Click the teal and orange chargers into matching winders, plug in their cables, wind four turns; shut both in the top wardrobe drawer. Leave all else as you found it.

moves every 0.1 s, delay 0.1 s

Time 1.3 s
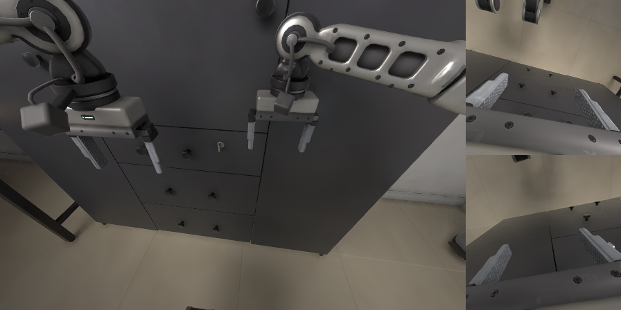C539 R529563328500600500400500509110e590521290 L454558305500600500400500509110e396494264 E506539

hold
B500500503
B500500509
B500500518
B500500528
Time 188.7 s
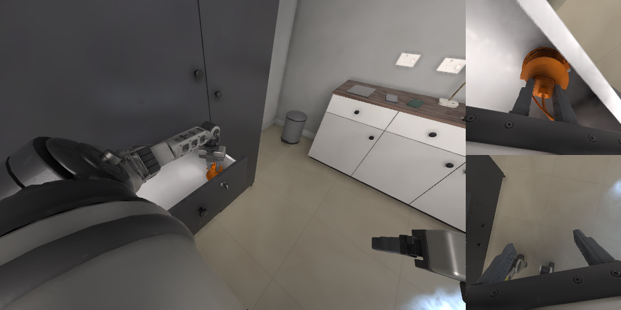C542 R580583272513591539595500468094e617514197 L480647381499600499599501486030e442580322 E544542

L504500501501482499500e504506496
L505500501501481499500
L505500501502481499500
L505500501502481499500
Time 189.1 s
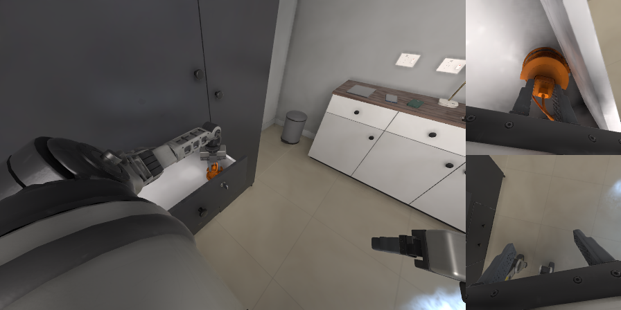C542 R580583272513591539595500468094e617514197 L481647381499600499599501513030e444582321 E544542

L505500502502481499500
L504500502501481499500
L504500502502481498500
L505500502502482499500
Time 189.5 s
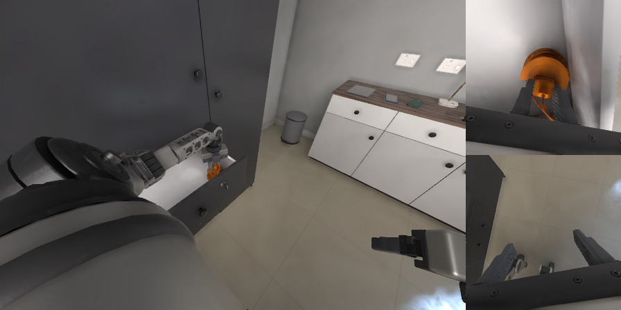C542 R580583272513591539595500468094e617514197 L482647380499600498592502539030e445583321 E544542

L505500502502486499500
L504500503502490498500
L504501503502494498500
hold
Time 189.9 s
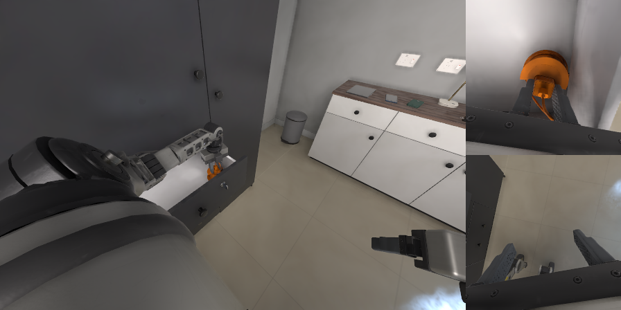C542 R580583272513591539595500468094e617514197 L483647380499600498583502556030e445584320 E544542

hold
L503500503502495498500
L502500503502489498500
L501500503502486499500
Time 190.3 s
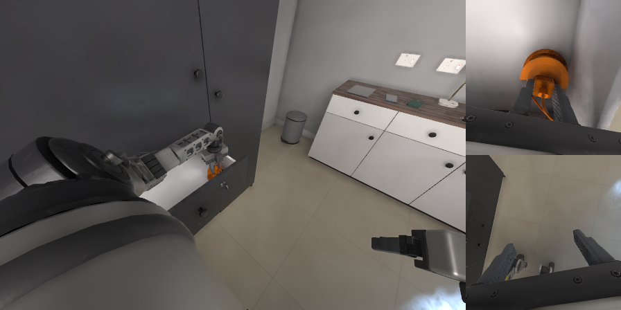C542 R580583272513591539595500468094e617514197 L483647380499600499581502559030e446584320 E544542

L501500504502487499500
L501500503501492499500
hold
L502500502501499499500
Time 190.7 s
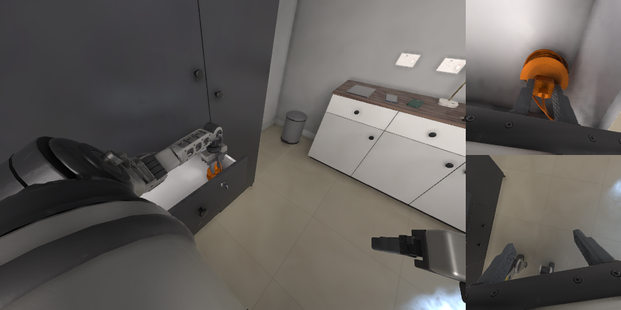C542 R580583272513591539595500468094e617514197 L483647380499600499570501572030e446585319 E544542

hold
L502500502501498499500
L502500503501492499500
L503500504502485499500
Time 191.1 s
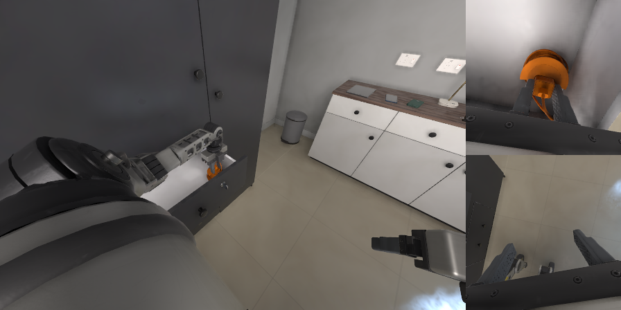C542 R580583272513591539595500468094e617514197 L483647380499600499568501574030e446585319 E544542

L503500504502481499500
L503500504502480499500e506506497
L503500505502480499500
L503500505502480499500
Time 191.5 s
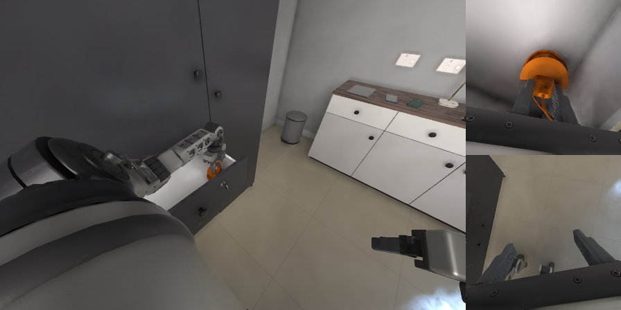C542 R580583272513591539595500468094e617514197 L483647381499600499545502589030e448586319 E544542

L503500505502480499500
L502500505502480498500
L502500505502480498500e499500500
L502500506503480499500e497498501
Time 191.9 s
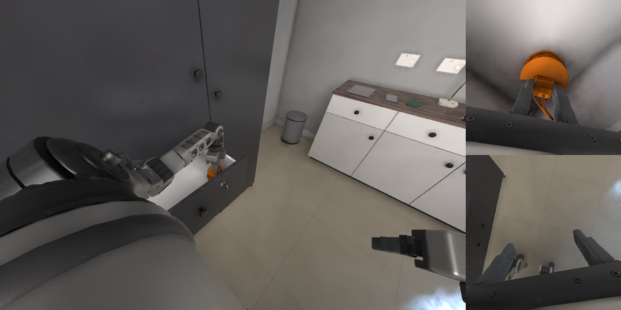C542 R580583272513591539595500468094e617514197 L483647381499600498518502598030e450587319 E544542

L502500505503480499500
L502500505502482499500
L502500504502488499500
hold
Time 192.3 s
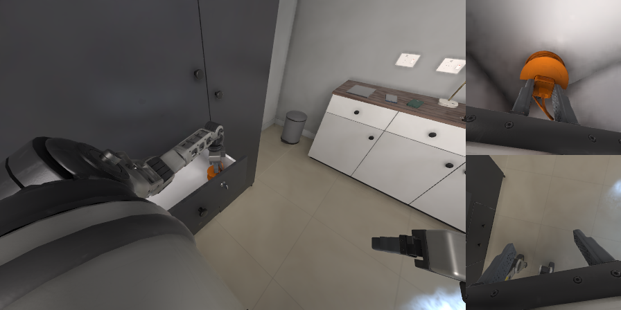C542 R580583272513591539595500468094e617514197 L483647382499600498493502600030e451587319 E544542

hold
L501500506502494499500
L500500507502488499500
L500500507503486498500e496497502
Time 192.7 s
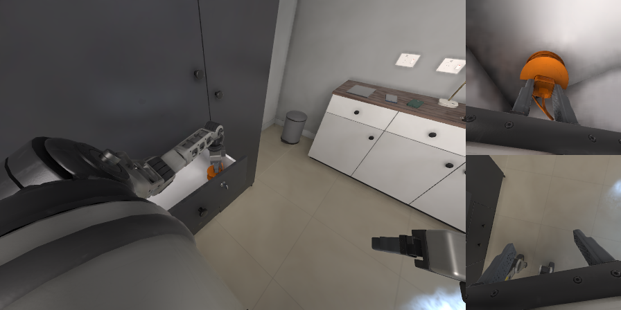C542 R580583272513591539595500468094e617514197 L483647382499600498484502599030e451587319 E544542

L500500507503486498500e495497502
L499500508502486499500
L500500507502486499500
L500500506502486499500
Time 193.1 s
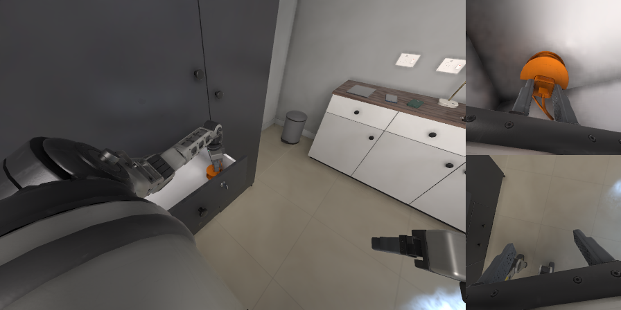C542 R580583272513591538595500468094e617514197 L482647384499600498464501593030e451586320 E544542

L500500506502486499500
L499500507502486499500
L499500507502486499500
L500500506501486499500
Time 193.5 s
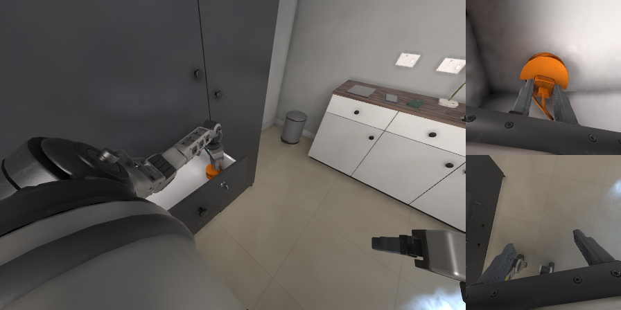C542 R580583272513591539595500468094e617514197 L481647385499600499446500584030e452586320 E544542

L500500505501487499500
L500500504501492499500
hold
hold
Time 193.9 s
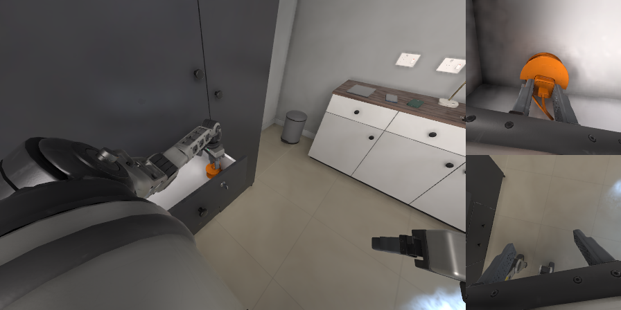C542 R580583272513591538595500468094e617514197 L480647387500600499435500576030e453586321 E544542

hold
L500498500501500500532
L501493499501501500500
L501482495500504500500
L502472492500508500500
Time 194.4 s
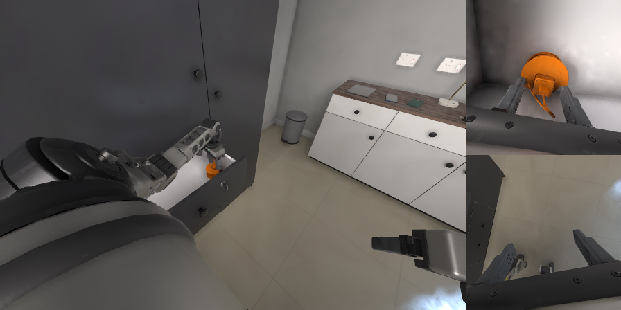C542 R580583272513591538595500468094e617514197 L481646387500600500435500576062e452586320 E544542

L503467489500513500500
L506466486499516500500
L507468484499517500500
L508471485500517500500
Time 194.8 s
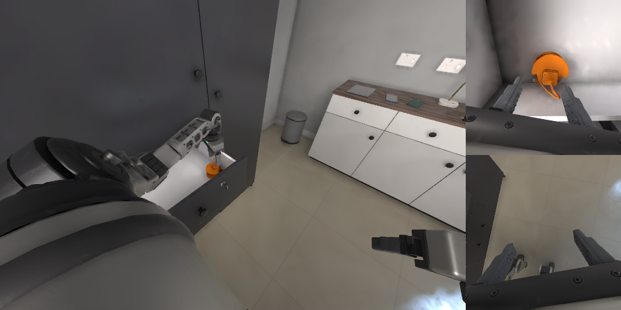C542 R580583272513591538595500468094e617514197 L482632382500600501449500586062e446584320 E544542

L508472486500517500500e489491503
L507474486500516500500e488488505
L506479488499513500500e489487506
L504486492499509500500e491488506
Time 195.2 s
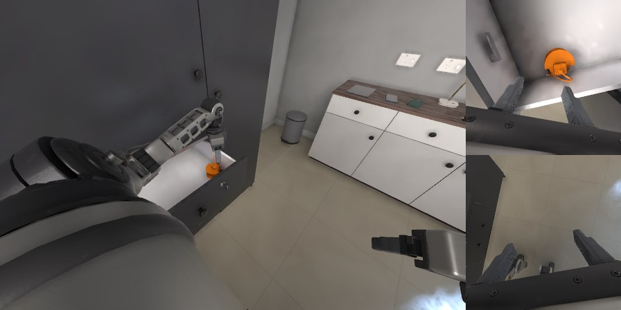C542 R580583272513591538595500468094e617514197 L485621377500600501470499595062e441581321 E544542

L502492497e494492504
L501498499500501500500
hold
hold
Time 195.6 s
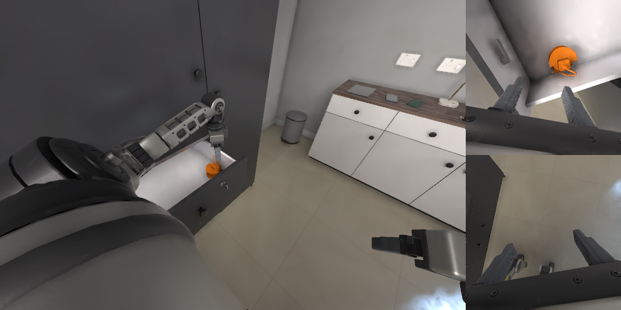C542 R580583272513591538595500468094e617514197 L487616374500600501481499598062e438577322 E544542

R502501498499504501503 L502499498500504499500
R504502496499508503500 L505498496501509498500
R506503494498514505500 L508496493502515498500
R508504492497519507500 L510495490503520497500
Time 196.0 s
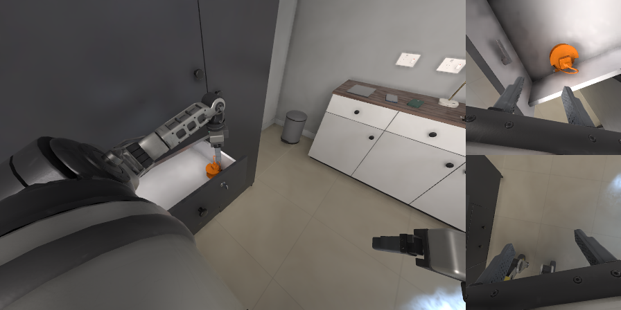C542 R581583271514592537593501462097e617514196 L488615373501600501487499599062e438577322 E544542

R510504490497524509500 L513494488503525496500
R511505488496527510500 L515493486503528496500
R511505487496528510500 L515493485504530496500
R511506487496528509500e501502492 L516493485505530496500
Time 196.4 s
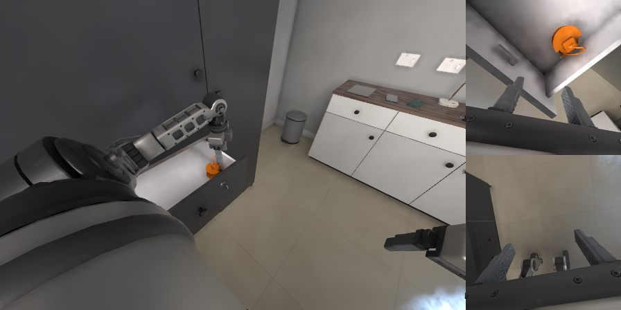C542 R585585267513595528574509433097e618516194 L493613368507600504523494597062e435576322 E544542

R511505487495529508500e500500495 L515493485505530497500
R511505488495529507500e501502495 L515493486506529497500
R512505488495529506500e500502497 L516493486506529497500
R512506487495529505500e500501496 L516492486507529497500
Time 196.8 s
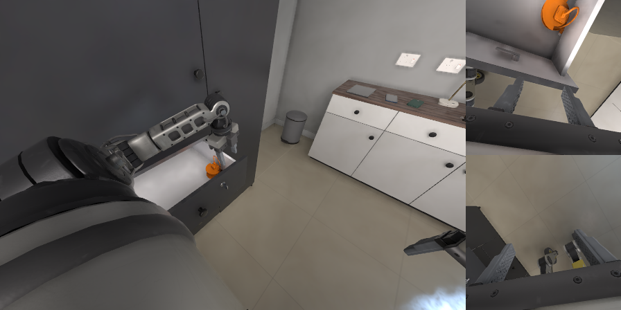C542 R590587261510598516537511408097e618517191 L500610361515599508562485577062e432574321 E544542

R512505487495529504500 L515492486508529497500
R511505488495529504500 L515493485508529497500
R511505488494529503500 L516493485508529498500
R511505487494529502500 L516493485509529498500
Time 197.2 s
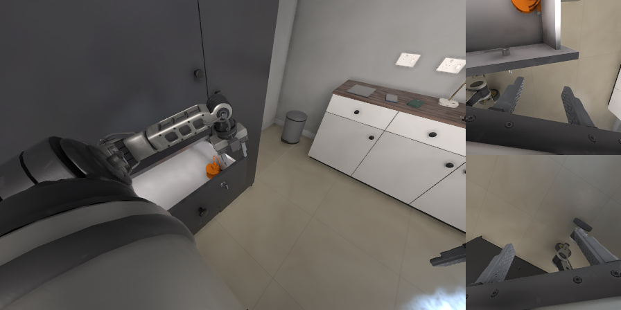C542 R595589256508600504493505400097e619518189 L507606355523597511588475540062e430572321 E544542

R511505487494530501500 L515492485510529498500
R512504487494530500500e499497500 L515492486511528498500
R511504488493529499500e500497500 L516492486512528498500
R511504488493529498500e500500501 L516492486512528499500
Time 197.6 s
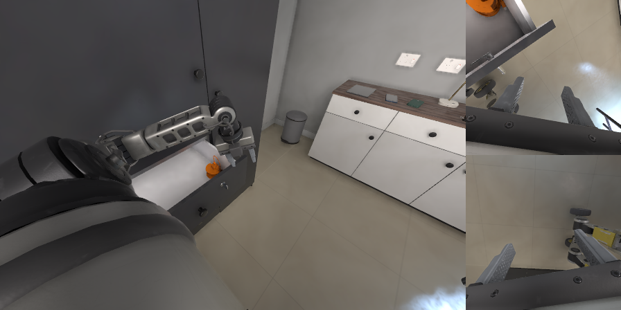C542 R600592250505600492450496413097e619519188 L514603349531594514595470496062e430571322 E544542

R511505487493529498500e500501500 L515493485512528499500
R512504488493529497500 L515493485512527499500
R511504488493529495500 L515492486513527500500
R511505487493528494500 L516492486514527500500
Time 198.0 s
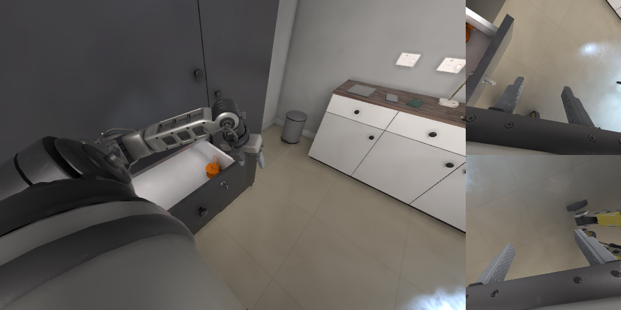C542 R605593245502598480418490444097e619519188 L520600342538591517584474452062e431570323 E544542

R512505488493528494500 L516492485515526500500
R511504488492528494500e500499504 L515492485515525500500
R509503489493525494500e500498504 L513493487513523500500
R508502491494521495500e500499502 L511494489510520500500
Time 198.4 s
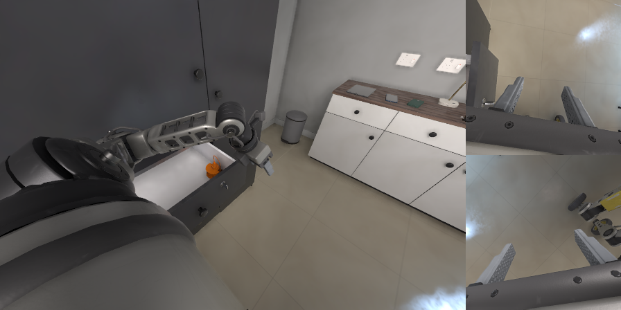C542 R610595240500595469401494484097e619519189 L527596336545587520558489419062e434570325 E544542

R506502493496515497500 L509496492508514499500
R504502496497509498500 L506498494505509500500
L502499497502505500500
R500500500500501499500
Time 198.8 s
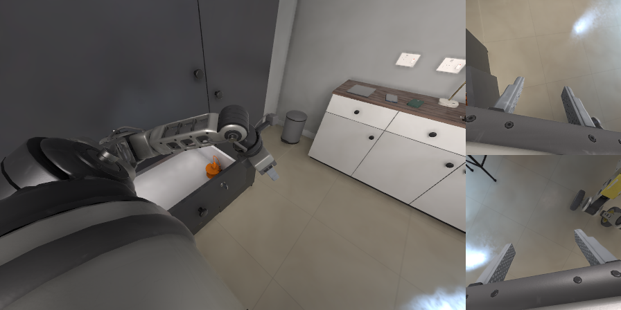C542 R613596237497593464400499507097e619520189 L531595332549585520539499408062e435570326 E544542

hold
R500500500500500500500
hold
B500500497
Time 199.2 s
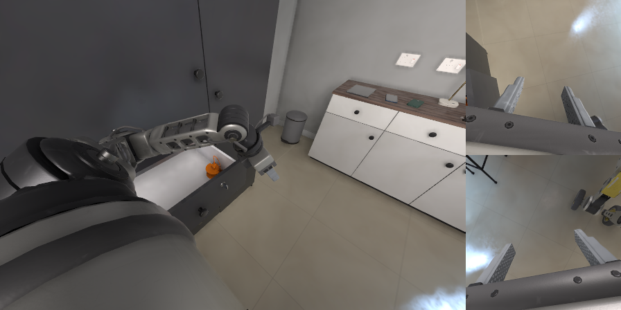C542 R613596236497593463400501509097e619520190 L531595332550584520536500407062e435570326 E544542

B499500493
B498500487
B497500482
B497500476
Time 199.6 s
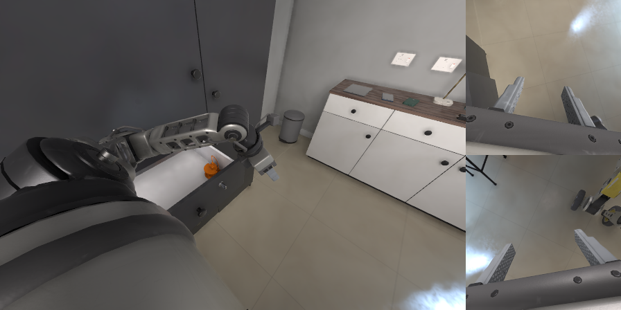C542 R613596236497593463400500509097e619520190 L531595332550584520536500407062e435570326 E544542

L501500500 B496500471
R501500499 B496500466
B495500462
B494500457
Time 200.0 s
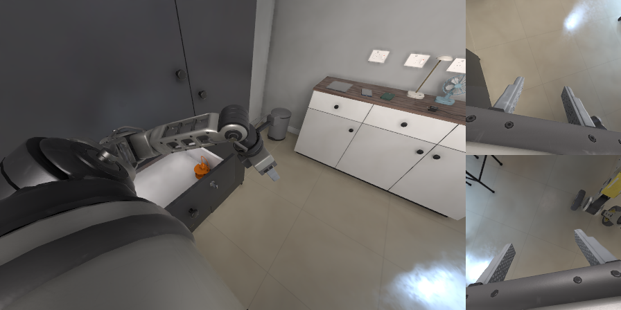C542 R613596236497593463400500509097e619520189 L531595332550584520536500407062e435570326 E544542

B493501452
B493501447
B493500443
L501500500 B492500440
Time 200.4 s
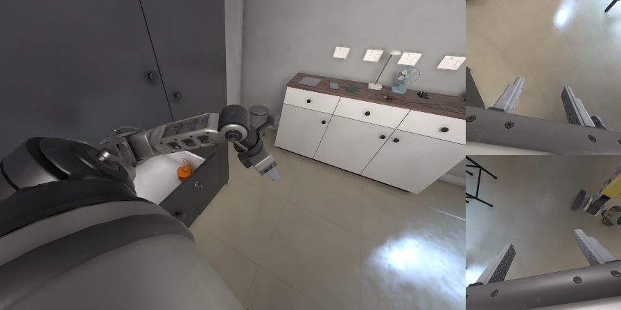C542 R613596236497593463400500509097e619520189 L531595332550584520536500407062e435570326 E544542

R500500499 B491500436
B491501432
B491501429
L500500500 B490501426
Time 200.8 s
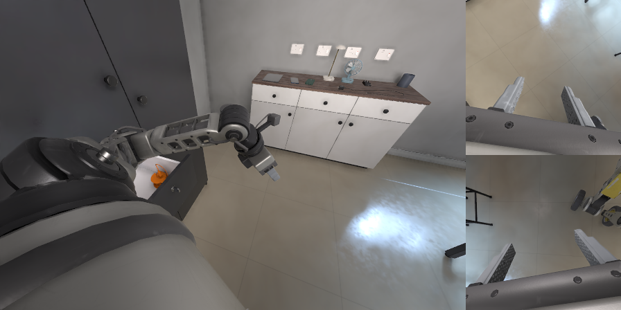C542 R613596236497593463400500509097e618520185 L532595332550584520536500407062e438570327 E544542

B490501424
L500499499 B489501421
B489500419
R500500500500501500500 B489500418
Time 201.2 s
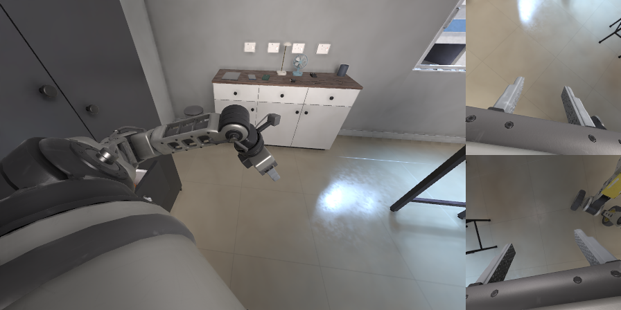C542 R613596236497593463400500509097e619520189 L532595332550585520536500407062e436570326 E544542

B489501416
B489501415
B489501414
B488501414
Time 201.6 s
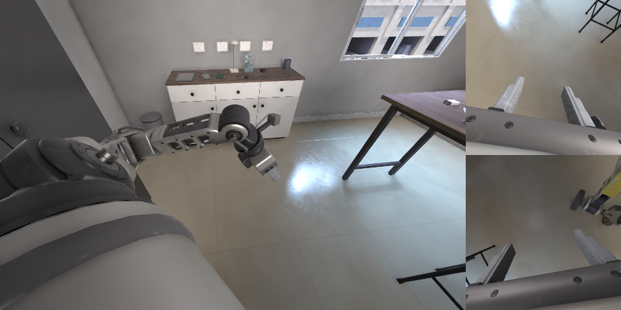C542 R613596236497593463401500510097e619520189 L532594332550585520536500407062e436570326 E544542

B488501414
B489501415
B489501415
R500500500 B489501416
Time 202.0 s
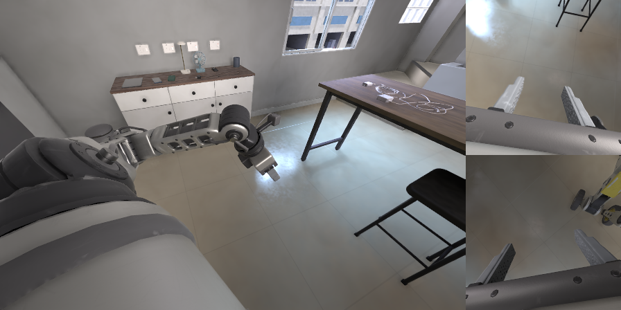C542 R613596236497593463401500510097e617520185 L532594332550585520536500407062e439570327 E544542

B489501417
B489501419
B489501421
B490501423
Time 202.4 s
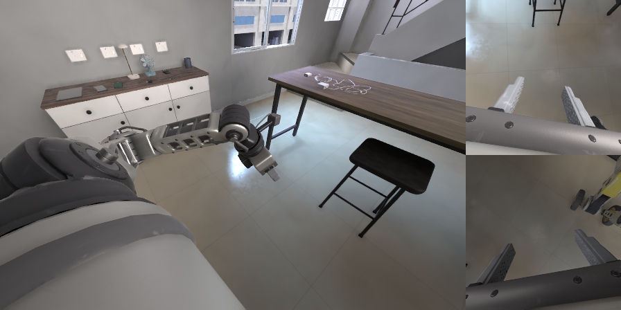C542 R613596236496593463401500510097e617520185 L532594332550585520536500407062e439570327 E544542

B490500425
B491500428
B491501432
B491501436
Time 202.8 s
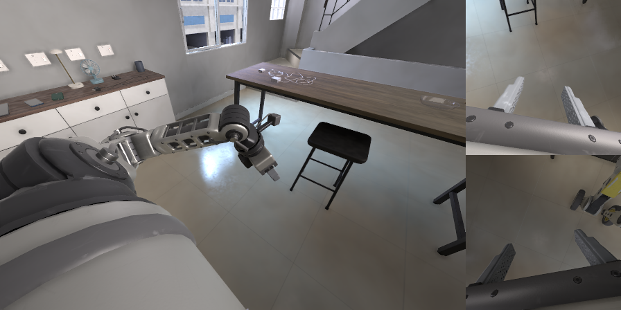C542 R613596236497593463401500510097e618520185 L532594332550585520536500407062e438570327 E544542

B492500439
B492500442
B493500447
R499500501 B493501451
